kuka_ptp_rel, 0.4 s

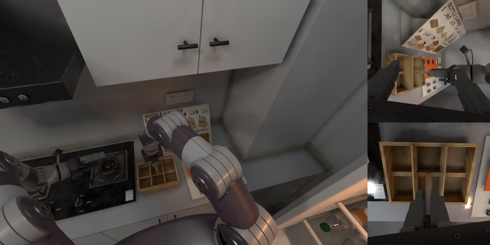R joints -25 49 29 68 0 34 -164, 485 9 969, 1 0 -100, 16 -99 0, 12. L joints 34 46 30 80 -107 -70 -89, 502 250 1081, 42 -80 -43, -20 -54 82, 94. Torso joints 871. Base. Head -16 47. Camera 21 -19 1747, 66 -19 -73, -27 -96 0

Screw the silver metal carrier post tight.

R: PTP_REL {A1 -0.09, A2 0.41, A3 -0.24, A4 -0.53, A5 -0.28, A6 0.62, A7 47.62}
R: GRIP(8.2)
L: PTP_REL {A1 0.00, A2 0.08, A3 -0.04, A4 -0.09, A5 -0.02, A6 -0.02, A7 0.06}
